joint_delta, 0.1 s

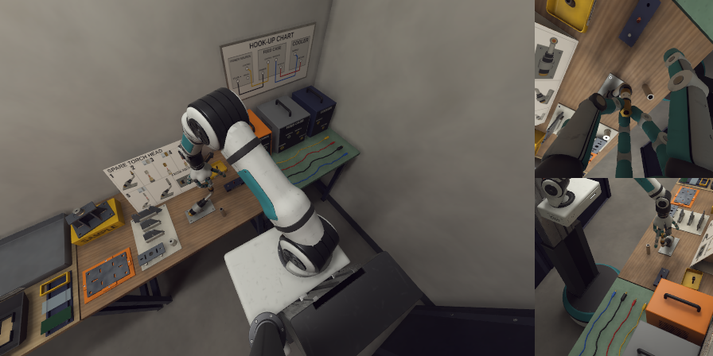R joints -19 44 97 0 38 -146, 587 184 221, 0 0 -100, -96 27 0, 8, tips 0 -12 146, 89 -29 145, 8 11 146, -5 8 146, -89 -29 145. Torso joints 892. Base. Camera 4 155 1006, 49 -27 -83, -48 -88 0

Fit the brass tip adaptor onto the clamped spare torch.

R501505494498502755492t502514491i501500500m492484489r506491494l499500499 B500500500
